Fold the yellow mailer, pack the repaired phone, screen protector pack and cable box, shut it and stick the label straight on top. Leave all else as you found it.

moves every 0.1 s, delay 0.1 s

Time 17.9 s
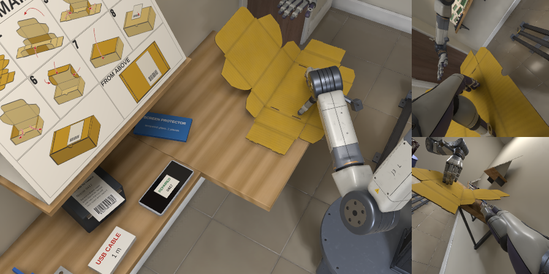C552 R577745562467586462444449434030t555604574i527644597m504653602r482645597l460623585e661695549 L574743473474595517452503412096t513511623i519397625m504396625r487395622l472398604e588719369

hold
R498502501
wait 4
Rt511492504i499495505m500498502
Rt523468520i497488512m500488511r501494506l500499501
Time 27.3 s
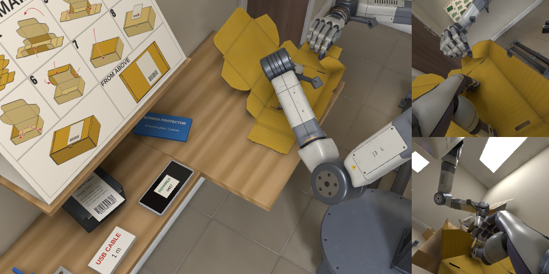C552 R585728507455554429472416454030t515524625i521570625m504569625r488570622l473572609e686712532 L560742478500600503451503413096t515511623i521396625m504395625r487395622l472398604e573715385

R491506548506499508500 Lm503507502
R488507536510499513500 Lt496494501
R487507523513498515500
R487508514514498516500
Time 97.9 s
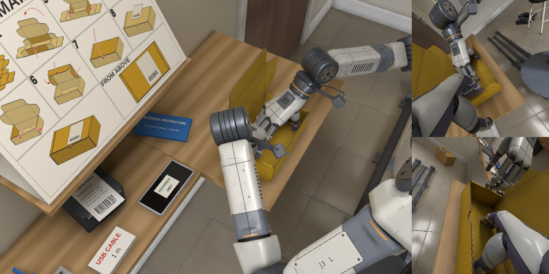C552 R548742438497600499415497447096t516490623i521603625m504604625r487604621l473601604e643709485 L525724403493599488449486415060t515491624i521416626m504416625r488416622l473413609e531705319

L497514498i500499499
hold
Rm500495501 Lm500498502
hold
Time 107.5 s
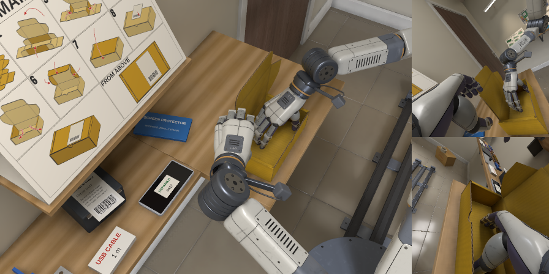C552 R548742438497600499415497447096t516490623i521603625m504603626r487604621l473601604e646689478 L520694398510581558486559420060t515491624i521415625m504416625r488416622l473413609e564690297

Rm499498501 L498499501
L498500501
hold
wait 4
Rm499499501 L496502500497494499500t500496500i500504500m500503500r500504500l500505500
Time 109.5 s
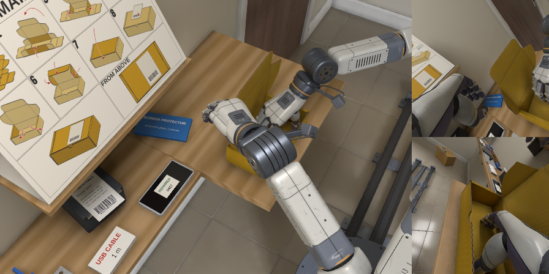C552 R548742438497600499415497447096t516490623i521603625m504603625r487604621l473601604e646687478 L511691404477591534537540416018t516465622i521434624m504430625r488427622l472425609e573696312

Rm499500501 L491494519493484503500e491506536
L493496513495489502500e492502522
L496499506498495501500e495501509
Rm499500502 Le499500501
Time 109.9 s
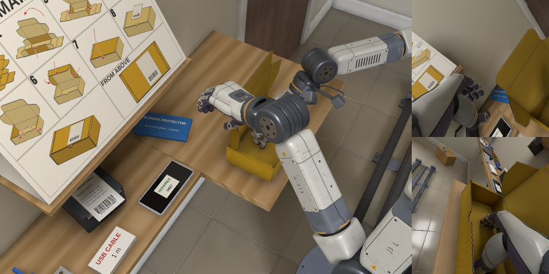C552 R548742438498600499415498447096t516490623i521603625m504603625r487604621l473601604e645688478 L508688411469593520552534422036t515478624i521427625m504427625r488427622l472425609e571699326

hold
hold
hold
hold
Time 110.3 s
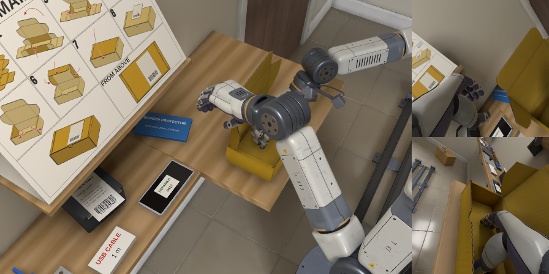C552 R548742438497600499415497447096t516490623i521603625m504603626r487604621l473601604e646688478 L508688411468593520552535422036t515478624i521427625m504427625r488427622l472425609e571699326

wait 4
Rt502504501
hold
Rm498500500
hold
hold
Rm499501501
hold
hold
hold
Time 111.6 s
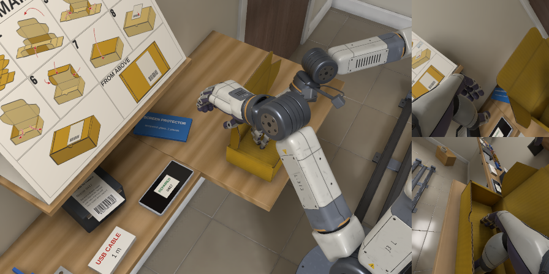C552 R548742438497600499415497447096t516490623i521603625m504603625r487604621l473601604e646688478 L508688411468593520552535422036t515478624i521427625m504427625r488427622l472425609e571699326

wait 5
L508502512e495499500
L517503523e495499505
L522502532e491499509
L521501534501500501500t500495500i500504500m500504500r500505500l500506500e487498511
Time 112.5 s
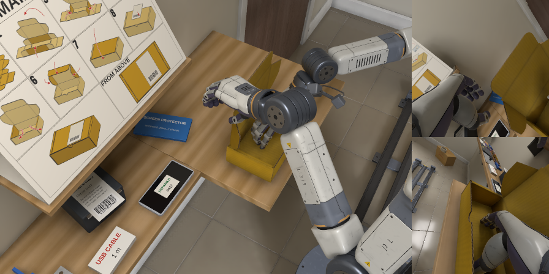C552 R548742438497600499415497447096t516490623i521603625m504603625r487604621l473601604e646688478 L512688416468593520552535422036t515478624i521427625m504427625r488427622l472425609e569699326

L518501532501500502500e484498510
Rm499501501 L516502529501500502500m500504500r500505500l500506500e486498510
L514501526501500502500t500496500i500504500m500504500r500505500l500505500e487497510
L512501523502500502500m500504500r500505500l500505500e488497509
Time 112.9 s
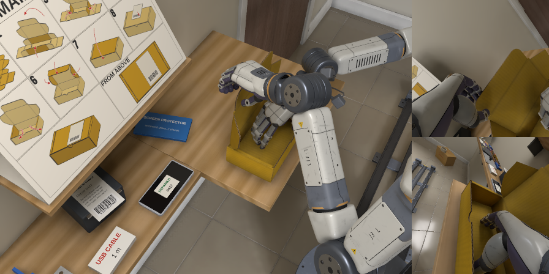C552 R548742438497600499415497447096t516490623i521603625m504603625r487604621l473601604e646688478 L519688427466592521552537423027t515473624i521431625m504431625r488432622l472431609e565698331

L507501515t500497500i500503500m500504500r500505500l500505500e492498505
L502501507t499497500i500504500m500505500r500505500l500505500e496499502
Lt499496500m500504500r500505500l500505500
Li500504500m500505500r500505500l500504500
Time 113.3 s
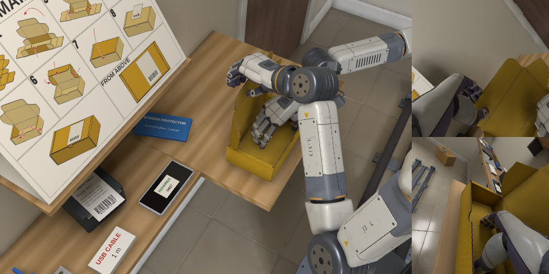C552 R548742438497600499415497447096t516490623i521603625m504603625r487604621l473601604e646687478 L522688432464591522551539423019t515470624i521436625m504437625r488438622l472437609e561697333

Lt500496500i500504500m500505500r500505500l500504500
Lt500496500i500504500m500505500r500505500l500504500
Lt500496500i500504500m500505500r500505500l500504500
Lt500496500i500504500m500505500r500505500l500505500
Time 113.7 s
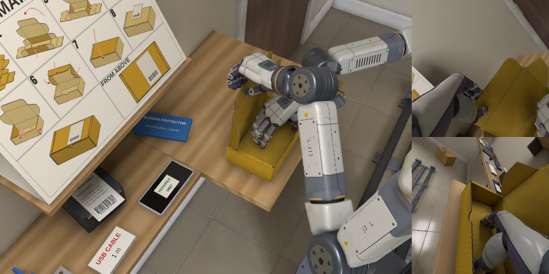C552 R548742438497600499415497447096t516490623i521603625m504603625r487604621l473601604e646687478 L522688432464591522551539423009t515465624i521440625m504443625r488444622l472442609e561697333

Lt500496500i500504500m500505500r500504500l500504500
Li500504500m500505500
Lt501495498i500502499m500501499
Lt502484494i499508497m500502498
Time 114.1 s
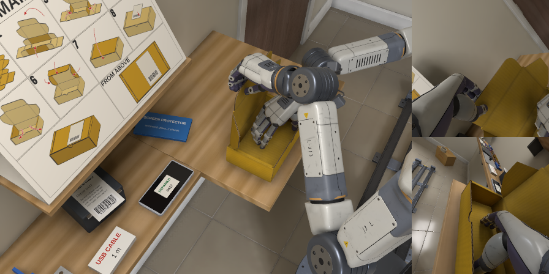C552 R548742438497600499415497447096t516490623i521603625m504603625r487604621l473601604e646687478 L522688432464591522551539423003t515463625i521443626m504449625r488449622l472446609e561697333

Lt503475489i499513495m501504497
Rm499502500 Lt503474488i499514494m501505497
Li499516494m501506497r500501500l500501500
L500501500503500505500t502477489
L503502498506500511500
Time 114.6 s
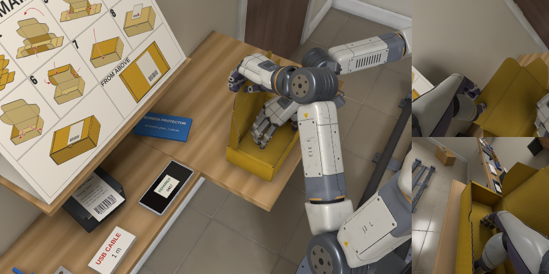C552 R548742438497600499415497447096t516490623i521603625m504603625r487604621l473601604e646687478 L522689432465591522551538423000t516459623i520443625m505449624r488449622l472447609e561697333

Rm498502501 L506503496509500516500m500507497l500501500
L506503496510500517500i501516493
L505504497510500517500
L505505497510500517500
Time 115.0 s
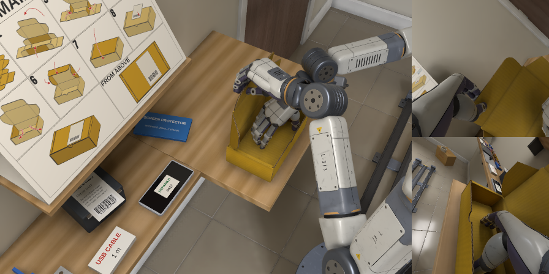C552 R548742438497600499415498447096t516490623i521603625m504604625r487604621l473601604e646687478 L524689431449581530544554428000t516459623i520443625m504449624r488450622l472448609e568698325

L506505497511501517500
Rm500501501 L506506497511501517500t499477490i498515494
L505506497510501517500e543499489
L504507497509500517500e540498494
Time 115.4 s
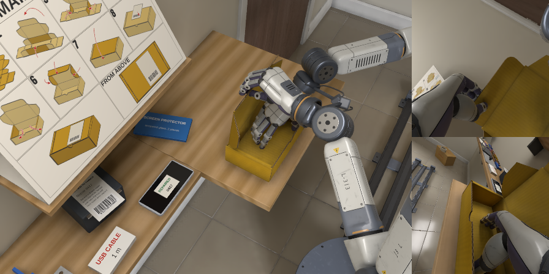C552 R548742438497600499415497447096t516491623i521603625m503604625r487604621l473601604e646687478 L526689430434563540530572437000t518459623i522443625m504449624r488450622l472448609e582698317

Rm501501501 L504509497508500516500e524497493
L505510498508500516500e500497489
L505512498509501516500e475497485
L505515498510501517500
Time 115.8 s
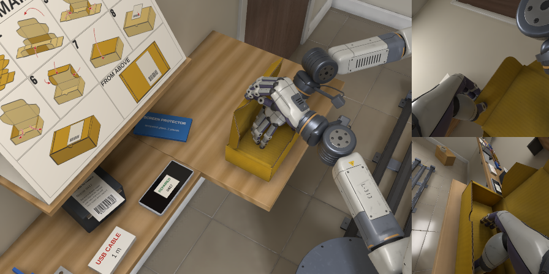C552 R548742439497600499415497447096t517491623i521603625m503604625r487604621l473601604e646688478 L528691429423544546514583446000t517458623i521443625m504449625r488450622l472448609e592697314

L505519498509501516500t499486494i500511496m500505497
L503524499507501513500t500497499i500503499m500501499
Rm502501500 L500527501t500503500i500499500m500499500r500498500l500498500
L495526504498500498500t501505500i500498499m500497500r500496500l500496500
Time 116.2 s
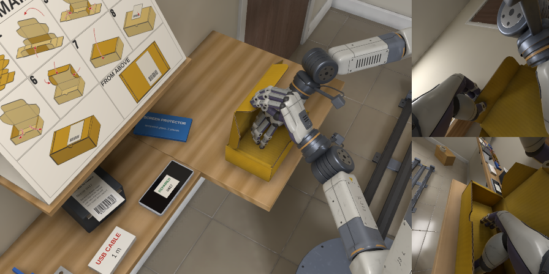C552 R548742439497600500415497447096t516491623i521603625m503604625r487604621l473601604e646687478 L531696427416521551496590456000t516457623i521442626m504448625r488450622l472448609e579696310

L491522506494499491500t500508500i500495499m500492500r500491500l500492500
Rm502500501 L490516507491499486500t499511501i500493499m501490500r500487500l500490500
L495508503490500484500t499510501i500492499m501488499l500488500e529501501
L509493492491500485500t499519501i501482499m501481498r500481500l499483501e545497491
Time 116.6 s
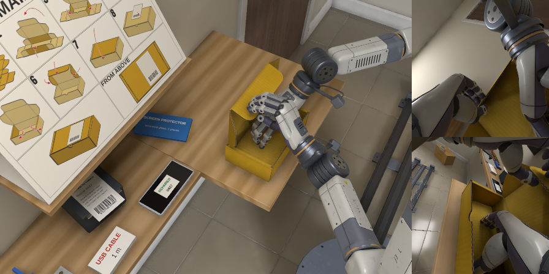C552 R548742439497600500415498448096t517491623i521603625m504604625r487604621l473601604e646688478 L529704428418530549503588452015t516465623i520434625m504438626r488442622l472441609e580697312

L523481480492500486500t499528501i501470498m501467497r500476501l500471499
Rt500504500m501500501 L529474472492500486500t500535500i501457494m500463498r500466500l497469496
L525475472492500487500i501462491m500474500r500476500l501476494
Rt500504501 L514483481t500517498i500490499m499490501r500484499l501486495
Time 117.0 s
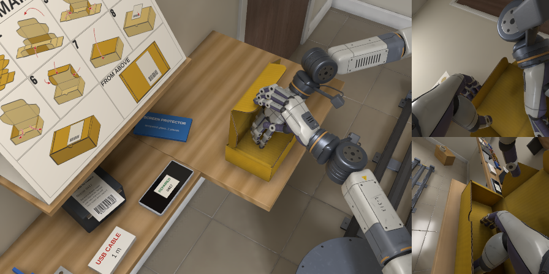C552 R548742439497600499415497448096t517491623i521603625m504604625r487604621l473601604e646688478 L536699422426550545519580442075t515493625i521401624m505406624r488414623l471411609e600694307

L504494493498500497500i500508504m499499502r500491499
Rm501498501 Li499513506l500497498
Li500508503
Rt500504501 Lt500501500
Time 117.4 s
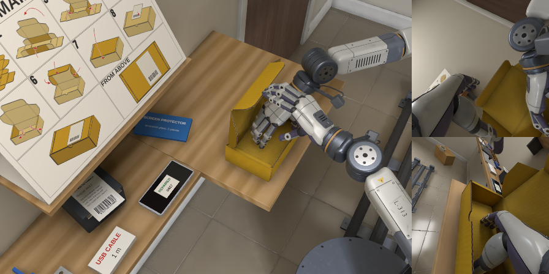C552 R547742439497600499415497448096t517490623i521603625m504603625r487604621l473601604e646688478 L540695417430557543525575439096t515510623i521393624m504395625r488396622l473399604e609691304

hold
hold
Rt499504501
hold
hold
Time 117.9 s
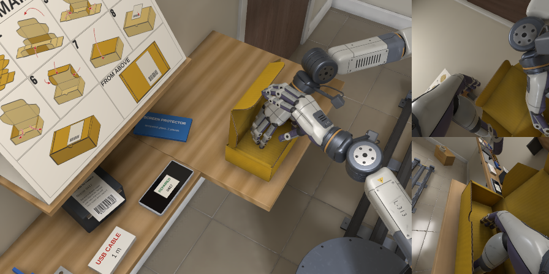C552 R548742439497600499415497448096t517491623i521603625m504603625r487604621l473601604e646688478 L540695417430557543525575439096t515511623i521396625m504395625r488395622l473400605e609691305

hold
hold
hold
Rt499505501
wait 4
Rt498504500
hold
Rt498505501
hold
hold
hold
Rm501499501
Rt498505501
R503511500
Rt497506501m502496500r500498500l499500500
R503502500500498498500t498502500i500503500m502502501r500503500l499503498 L501502497496503501500
R502489499500496498500 L504504490491508502500
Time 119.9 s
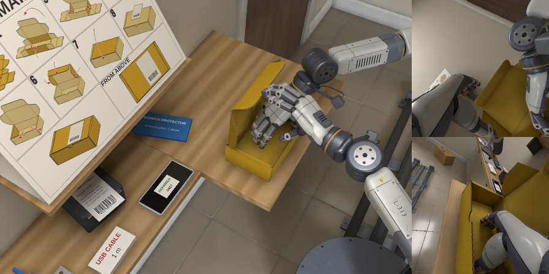C552 R548742439498600499415498448096t516491623i521603625m504604625r488603621l472600604e646688478 L540695417430557543525575439096t515511623i521396625m504395625r488395622l473399604e609691305

R502476497500492499500m502502501 L506505485486512502500
R502467494500486500500t500497501m500501500 L507505484485513502500t500499501i500501501m500502500r500501500l500498499
R505467493500482500500t501495500m499501499 L506507487485514500500m500501500
R506468493499480500500t501498500i500499500m499499499r500498500l500501499 L505509492486514498500m500501500
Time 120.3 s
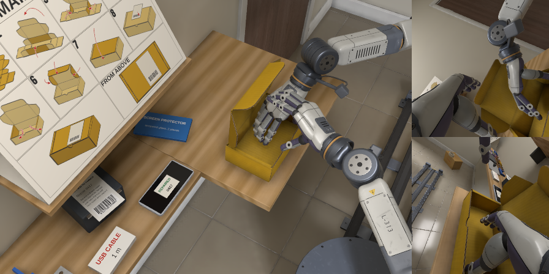C552 R549734437499600500422499438096t514491623i521604625m505606626r487607621l472601604e644685481 L543697412435563542512564424096t515511623i521396625m504396625r488396622l473399604e595688293

R511472502498482501500t501516501i500488500m499488499r500487500l500489505 L503511499486514496500
R518477515496486502500t500516501i500489500m499488500l500489505 L501513504486513493500
R526484530494491504500t500514500i500491499m499488500r500488500l500489503 L500514508487513492500i500498499
R531490541492495506500t500505500i500491499m500487500r500489500l500495501 L499514510487513491500
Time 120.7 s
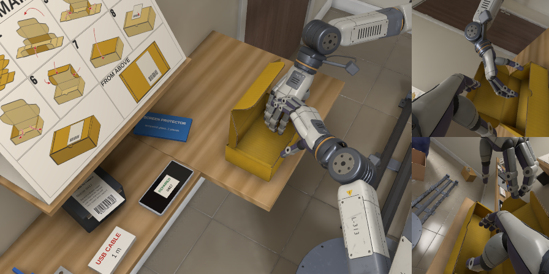C552 R554723439497600496437495422076t515503624i521592625m504596625r487595621l473591609e643679489 L544702411447574540501548412096t515510624i521399626m504396625r488396622l472397603e571684288

R534495546491497506500t500505500i500494500m500494500r500494500 L499515511487513490500
R534496547491498506500i500494500m500495500r500495500 L499514511487513490500
R526497550490497506500t500505500i500499500m500501500r500497500 L498515511487513490500
R515497555488495508500t500511500i500495500m500498500 L498515511487513490500
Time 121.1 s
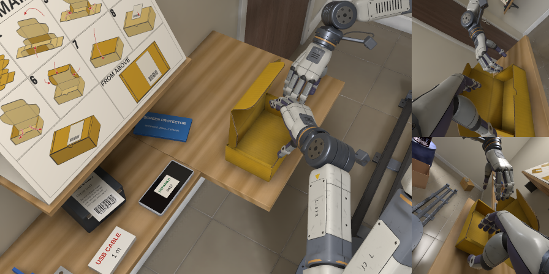C552 R566720456489598485442481421062t515509624i521585625m504587625r488587621l473587609e660668497 L544708415463586534490533406096t515509624i521401626m504396625r488396622l473397603e549679294

R502498559486493509500t500504500i500497500r500499500 L498515511487512489500
R493498561485492510500t500498500i500499500m500497500 L498515511487512489500
R480498554485492509500i500502500 L498515512487513489500
R466499546486493508500 L498515512487513490500
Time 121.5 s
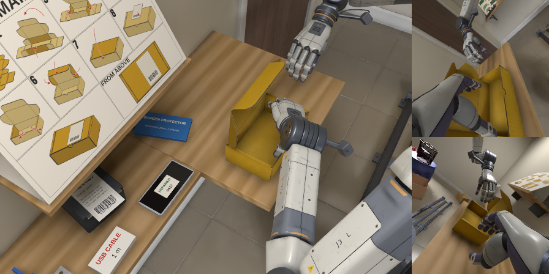C552 R567719478479592466453460422056t515513624i521583625m504585625r488585621l473587609e663666498 L544714419479595523477519404096t515509624i521401626m504396625r488396622l473397603e533674303

R466499529490494505500 L499515512487513490500
R479499513t500499500 L499516512487512490500
L498519511489508490500
R501500499500500500500 L497524510491501492500
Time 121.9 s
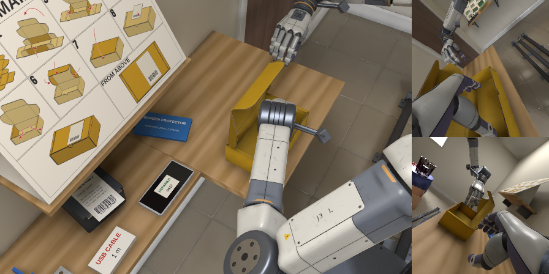C552 R557718488476586454460448424059t515510624i521584625m504584625r488585621l473587609e645671497 L544721423494600508463506407096t515509624i521401626m504396625r488396622l473397603e523669316

L495529507494493494500
L492532505497486497500
L490534503499481499500
R499500499 L491534502500480500500
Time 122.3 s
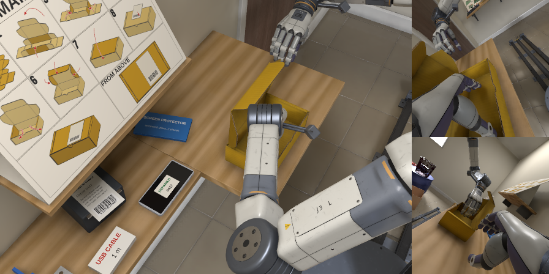C552 R557718488476585454460448424060t515510624i521584625m504584625r488585621l473587609e645671497 L542732426501600501473501404096t515509624i521401626m504396625r488396622l473397603e523672322

L494528502501485501500
L497521501501491501500
L499515501
L499512500
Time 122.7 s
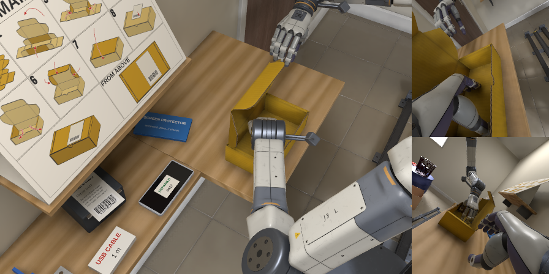C552 R557718488476585454460448424060t515510624i521584625m504584625r488585621l473587609e645671497 L540742426501600501491502400096t515510624i521401626m504397625r488396622l473397603e530678321

R487501505498499501500 L499511499
R467502512494497503500 Li500494498
R458501504493497503500 Lt500497501i500497499m500500501
R465501485 Lt501491502i500499500m500502501
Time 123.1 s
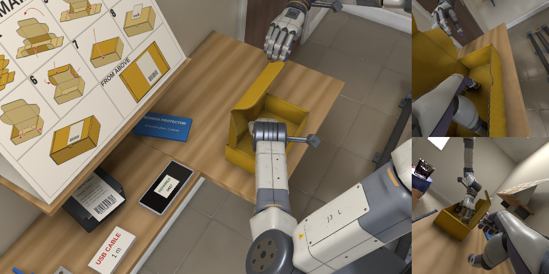C552 R550718490475582449463443426060t515510624i521584625m504584625r488585621l473587609e638671496 L540742427500600503491503400096t514511623i521401626m504398625r488396622l473397603e531679322

R488502472499502501500 L499510497t501485503i500503501m500502501
R512501471500506501500 Lt500486503
R526502475500512500500e560509497 Lt500485503
R527502475500516500500e567505496 Lt500490503i500501500m499502501
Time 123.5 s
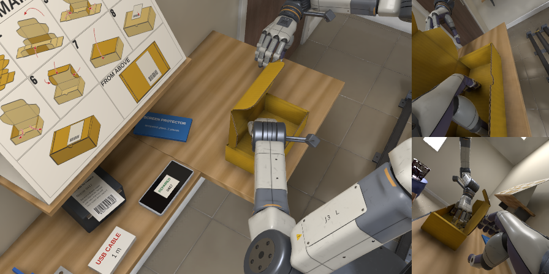C552 R547718480472581449461442429060t515510624i521584625m504584625r488585621l473587609e635675493 L539742427500600503491503400096t515510624i521402627m505398625r488396622l473397603e531679322

R520503473499519500500 Lt500492502i500499500m500501501
R514502469499520500500 Lt500494502i500497499
R506501469499521500500i501504501 Lt500495501m499499501
R499499470500520500500i501505501 Lt500496501i500496499
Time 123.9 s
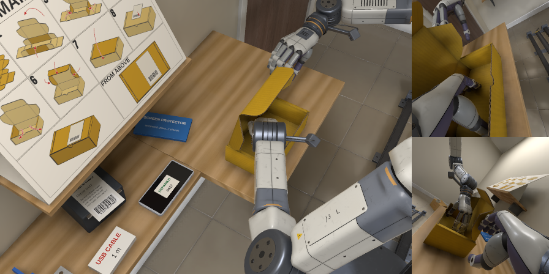C552 R554719470460581458444442441058t515510624i520581625m504584625r488585621l473587609e659676490 L539742427500600503491503400096t515511623i521402627m505398624r488396622l473397603e531679321

R502498482500515501500i502506501 Lt500494502i500497499
R511499498500508501500 Lt500490503i500499500m500501501
R520500512i501503500m501503501 Lt500492502m500500501
R524500518m500501500 Lt500494502i500499500
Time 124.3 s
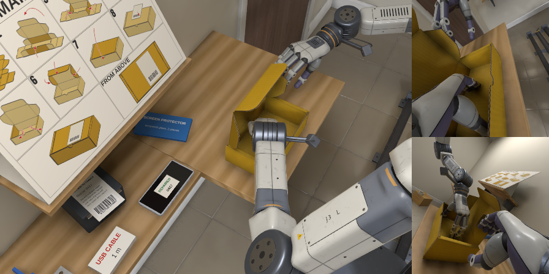C552 R557718465453581465435441451060t515510624i522585626m504584625r488585621l473587609e670676486 L540742427500600503491503400096t515510624i521400626m504398625r488396622l473397603e531679321

R527496520500499500500i500501499e520484505 Lt500496501
R529489522500497500500 Lt500497501m500500501
R531483524500496499500i499498499 Li500499500
R532481524499496499500i499498500 Lt500498501i500498500
